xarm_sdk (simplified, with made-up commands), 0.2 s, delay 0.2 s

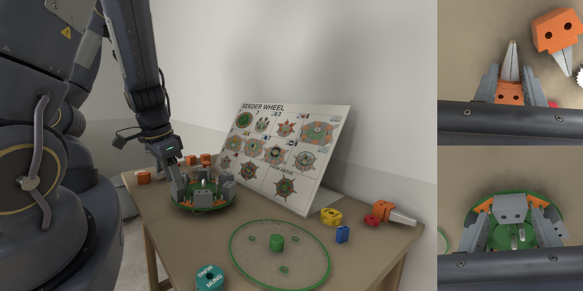R 313 4 84, 24 2 -97, -6 100 0, 53. L 336 230 29, 0 0 -100, -59 81 0, 29. Base. Camera 175 -487 300, 47 85 -24, 87 -49 -2
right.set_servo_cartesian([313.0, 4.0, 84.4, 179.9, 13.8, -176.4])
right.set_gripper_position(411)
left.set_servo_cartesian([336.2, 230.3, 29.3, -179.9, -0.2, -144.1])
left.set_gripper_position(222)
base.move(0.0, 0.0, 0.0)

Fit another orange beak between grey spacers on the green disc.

right.set_servo_cartesian([352.0, -34.8, 109.1, 180.0, 13.7, -167.6])
left.set_servo_cartesian([333.9, 194.5, 81.0, -179.8, -0.2, -144.6])
left.set_gripper_position(1)
